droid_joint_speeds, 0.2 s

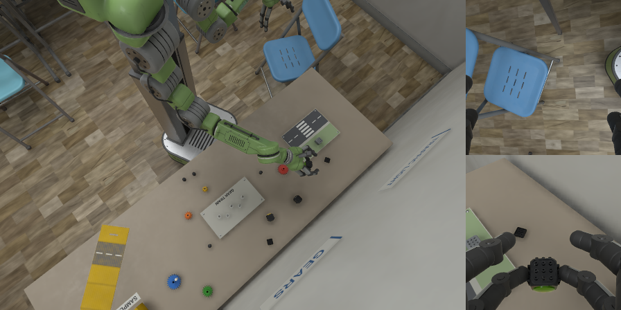R joints 4 -5 27 72 47 -58 66, 657 -139 146, 73 34 -60, 43 -91 0, 50, tips 18 -33 147, 18 33 147, -18 21 145, -18 -22 145. L joints 66 -39 48 113 71 -140 52, 263 429 211, 33 6 -94, -51 -83 -23, 126, tips 18 74 147, 18 -74 147, -18 -74 147, -18 74 147. Torso joints 787. Base. Camera 459 -533 1163, -10 27 -96, 91 42 2

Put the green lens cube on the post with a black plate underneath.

[0.01, 0.01, -0.01, -0.01, 0.01, 0.00, -0.01, 0.61, 0.000, 0.000, 0.000, 0.000, 0.000, 0.000, 0.000, 0.000, 0.000, 0.000, 0.000, 0.000, -0.01, -0.01, 0.00, 0.01, -0.01, 0.00, 0.01, 0.00, 0.000, 0.000, 0.000, 0.000, 0.000, 0.000, 0.000, 0.000, 0.000, 0.000, 0.000, 0.000, 0.000, 0.057, 0.070, 0.25]
